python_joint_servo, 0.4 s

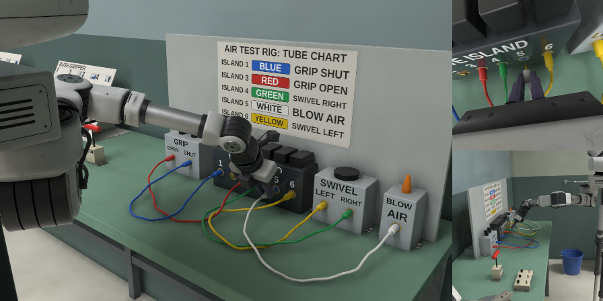R joints -61 100 101 113 119 60 -68, 819 52 59, 57 5 -82, 6 -100 -2, 14. Torso joints 611. Base. Camera 16 -583 521, 68 66 -33, 69 -72 -1
arm.servo_j([-1.057, 1.738, 1.763, 1.980, 2.081, 1.040, -1.185])
arm.gripper.move(0.014)
torso.move(0.611)
base.move(0.000, 0.000, 0.000)

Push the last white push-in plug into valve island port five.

arm.servo_j([-1.038, 1.738, 1.773, 1.944, 2.072, 1.024, -1.172])
arm.gripper.move(0.000)
torso.move(0.613)
